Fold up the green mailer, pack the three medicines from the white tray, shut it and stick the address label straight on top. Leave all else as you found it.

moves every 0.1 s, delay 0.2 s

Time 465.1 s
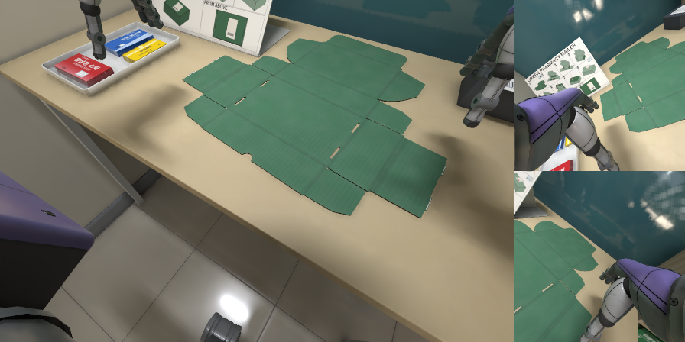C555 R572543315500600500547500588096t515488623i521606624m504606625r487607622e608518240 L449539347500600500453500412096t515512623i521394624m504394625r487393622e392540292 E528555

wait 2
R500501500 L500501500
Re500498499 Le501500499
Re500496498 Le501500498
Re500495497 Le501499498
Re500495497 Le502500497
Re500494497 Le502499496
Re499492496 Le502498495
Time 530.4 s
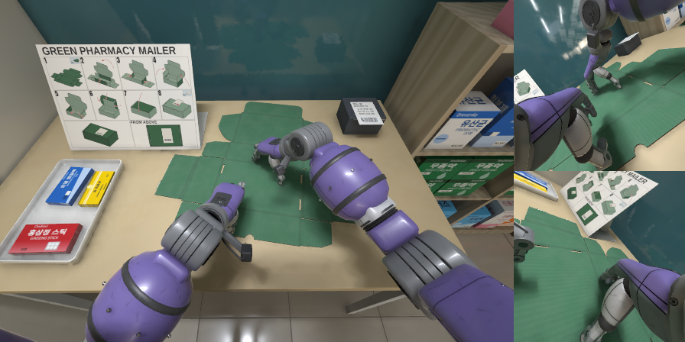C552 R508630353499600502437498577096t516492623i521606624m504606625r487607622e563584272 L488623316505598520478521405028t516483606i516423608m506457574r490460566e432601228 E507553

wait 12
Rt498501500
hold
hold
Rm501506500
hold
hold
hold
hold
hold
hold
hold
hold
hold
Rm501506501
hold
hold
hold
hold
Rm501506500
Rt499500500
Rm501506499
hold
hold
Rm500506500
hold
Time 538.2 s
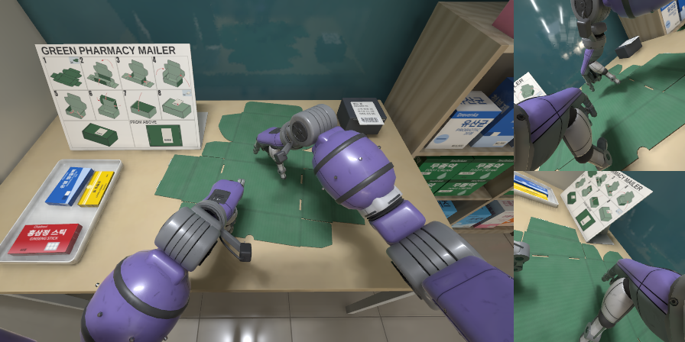C553 R508620352501600499436502577072t515488623i515606624m506543575r490540567e564582274 L488618314505598520478521405028t516483606i516423608m506457574r490460566e433601228 E507553

R527504499498527500500t500510497i500487495 L477505510499511500500
R527504499498527500500t500510490i500488489 L478504510499511500500
R527504499498527500500t500511483i501488483 L478504510499511501500
R527503498498526500500t500509486i501492488 L477504510499511501500
R527504498498527500500t500505492i500497494 L477505510499511500500
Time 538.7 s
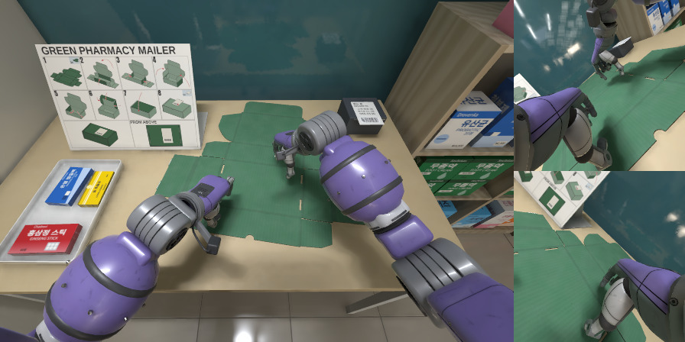C553 R518622352500600496466504594045t516505623i515587622m506543575r490540566e566586268 L480620318507598518465519408028t516483606i516423608m506457574r490460566e418595233 E507553

R526504499498526500500t499502499i499500500m500500499e499503495 L478504510499510500500
R525504499498526500500t501507498i501494498m500500497r500500498e498501498 L478505509499510501500
R527503499498527499500t500501500i500500499m500500499r500500499e498501499 L477505510499511501500
R527504498497527500500t501506498i501494498m500500499r500500499e502499502 L477505510499511500500
R527504498497526500500t500498500i500502501m500500502r500500501e504496504 L478504510499510500500
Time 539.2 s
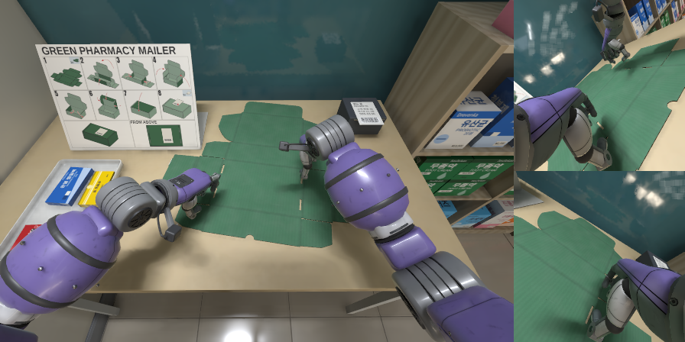C553 R533623351496600493517507598027t516518608i516576608m506543573r490540566e566588265 L467623323509599515446517418028t516483606i516423608m506457574r490460566e402584239 E507553

R527503499498526500500e501497504 L478504509498510500500
R527503499498527499500m500500501e497498504 L478504510498511501500
R526503499498527499500t500498500 L478505509499511501500
R521502499499521500500 L482503508500508500500
R511502499499510500500 L491502504500504500500
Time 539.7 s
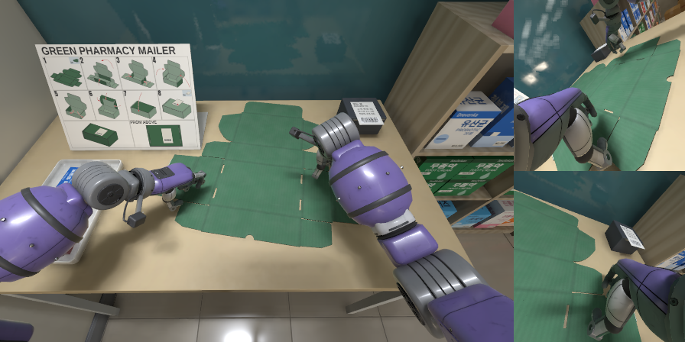C553 R547625350492599492560511579026t516518607i517576608m506543574r490540566e566587266 L456625328510599510431514429028t516483606i516423608m506457574r490460566e391572247 E507553

R503501499
hold
hold
hold
hold
R500499501
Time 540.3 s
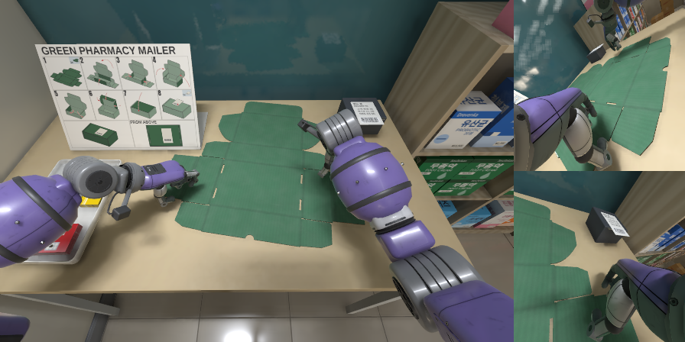C553 R553626350491599492574512566028t516517607i516576608m506543574r490540566e565587267 L451626330510599510426514435028t516483606i516423608m506457574r490460566e389568249 E507553

hold
hold
hold
R500513499 L499512500
R499524499500501500500 L499524501
R499525500 L500524501
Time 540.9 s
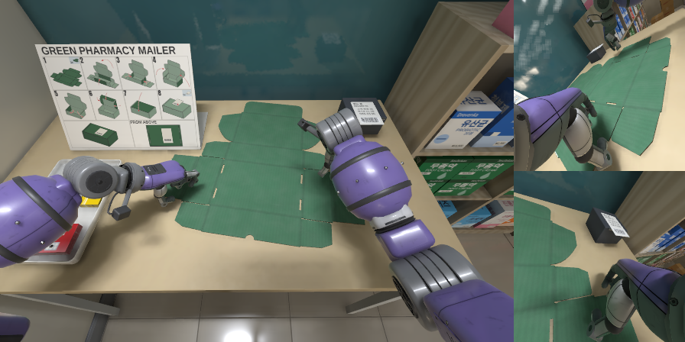C553 R553625350491599492574512566028t516517607i516576608m506543574r490540566e565587267 L451626330510599510426514435028t516483606i516423608m506457574r490460566e389568249 E507553

R499516500 L500516502
R497508498 L503508503
R493505494 L507507504
R490504493 L510507507
R490504493i499501501 L510506506
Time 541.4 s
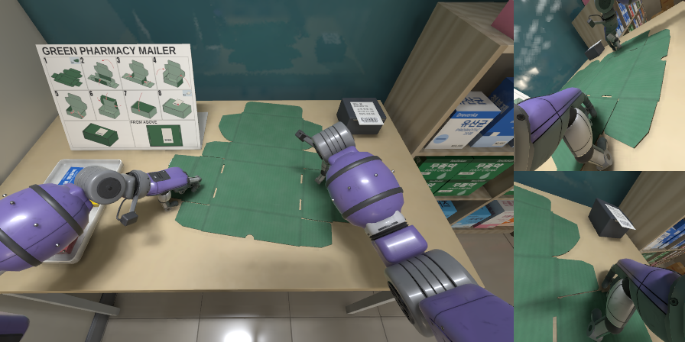C552 R552634350491599493575512565028t516517607i517576607m506543574r490540566e563588266 L451633331510599510426514435028t517483606i516423608m506457574r490460566e392572250 E507553

R493501495 L507503504
R496499497 L505501502t500499500
Ri500495501 L504501501
R498500500i501493500
Lt501497499
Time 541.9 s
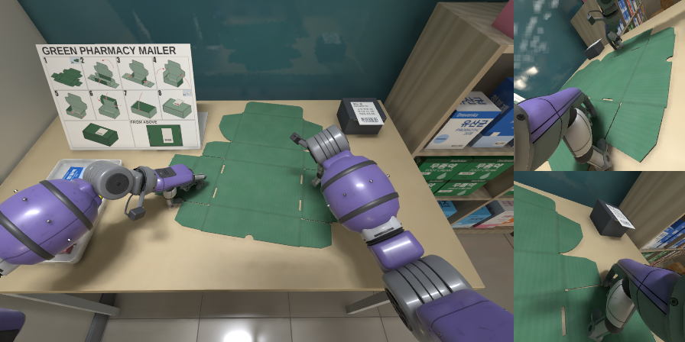C552 R549633348491599493575511565030t516517607i515581608m506543574r490540566e562590265 L454633333509599509426513435029t515484607i516423608m506457574r490460566e394574252 E507553

Ri501492499 Lt502497499
Ri501491499 B499500500
B491499500
Ri501490498 Lt503497499 B477499500
L503501497500500499500 B460499500
Ri502489498 Lt505498499 B447499500
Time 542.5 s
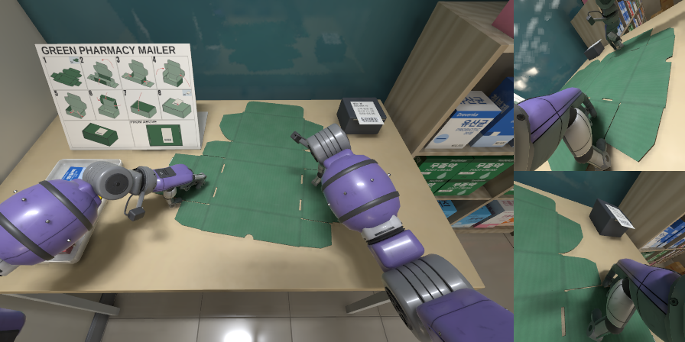C553 R550633348491599492575512565030t516517607i515580608m506543574r490540566e562589264 L454633333509599509425513435028t514483607i516423608m506457574r490460566e394574251 E507553

L503500496500500499500 B441498500
Ri502488498 Lt505498499 B445498500
Ri502488497 Lt505498499 B452499500
B466499500
R495502501i502488497 B483499500
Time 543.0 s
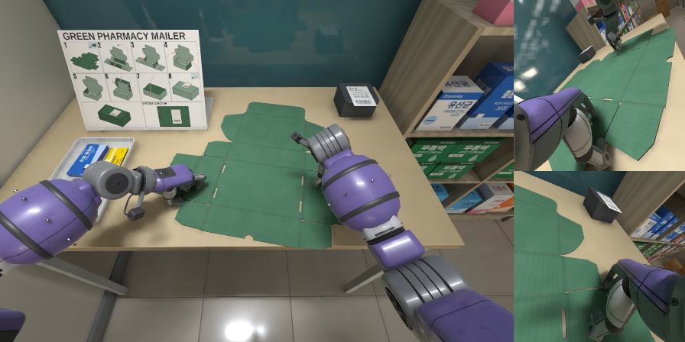C552 R550633348491599492575512565029t516517607i516579608m506543574r490540566e563590265 L454633333510599509425513435028t515483607i516423608m506457574r490460566e394574252 E507553

hold
Ri502487496
L504501502t503497498
hold
Lt502497498
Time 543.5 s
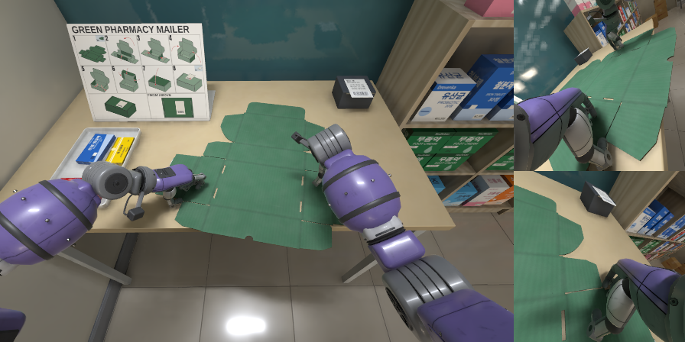C553 R550633348491599492576512564028t516517607i516577608m506543574r490540566e562589264 L453633333510599509425513435028t517483607i516423608m506457574r490460566e394574251 E507553

Ri502488496
hold
hold
R490501501500495501500 L507500493500497498500
R486501503500492502500 L509500488500494498500t502498498
R486503502499493502500i502487496 L509501489
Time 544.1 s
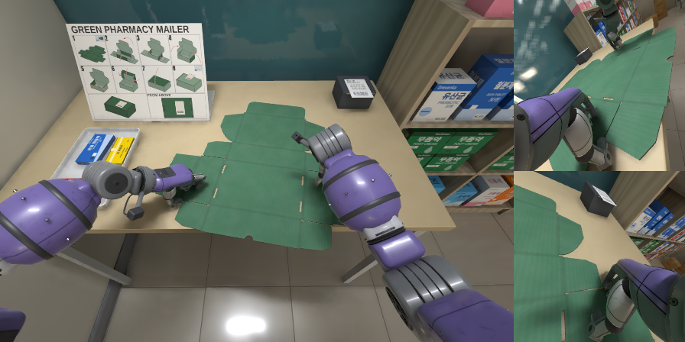C553 R550633348491599492576512564028t516517607i516577608m506543574r490540566e563589264 L453633333510599509425513435028t517483606i516423608m506457574r490460566e394574252 E507553

R489504500 L507502495
R493504502 L504502496t505497498
R497504504i503483495 L500502494t506497498
R500504506 L497502493
R502499505 L495498493t506499499
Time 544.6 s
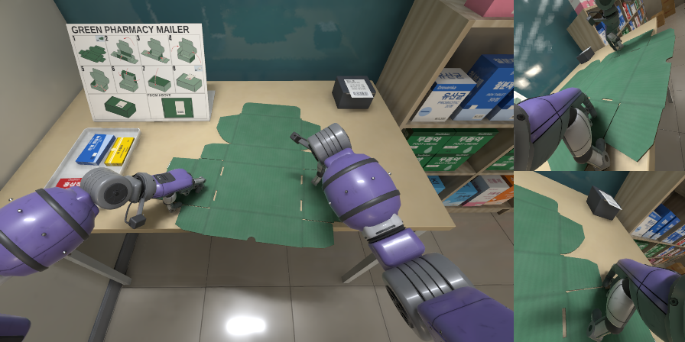C553 R549633349491599492572512569029t516517607i516579607m506543574r490540566e563589265 L454633329510599510428514432028t514483606i516423608m506457574r490460566e393574248 E507553

R502475505e508492508 L496476494500499499500
R503454504i501495499e516486512 L497455496
R502460502i500499500e514487511 L498461498
Ri498508503 L499485498t497502501
R500499500i498511503 Lt496502501
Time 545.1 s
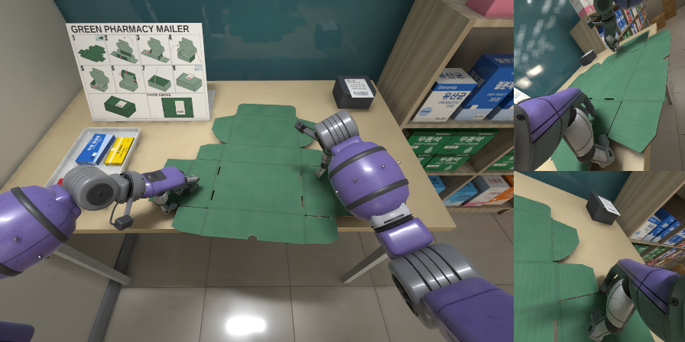C553 R551627351490599491570513570022t516517607i518565604m506543574r490540566e566585269 L452627326511599510429515431026t520481606i516423608m506457574r490460566e388567246 E507553

hold
Ri499505501
R500500500
L500500501
hold
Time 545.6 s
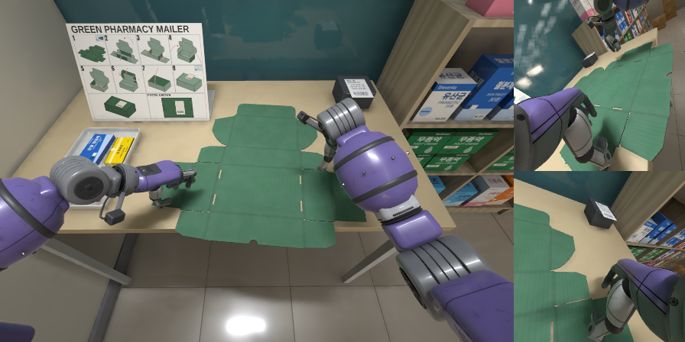C553 R551621352490599491570513570027t516517607i516575607m506543574r490540566e567584270 L451620326511599510429514431027t516482606i516423608m506457574r490460566e386565246 E507553

L500500501
hold
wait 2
Rt500500501i500501502m500500501
Rt501496508i500507511m499501512r500499505
Rt501486515i502518516m498512532r499500524
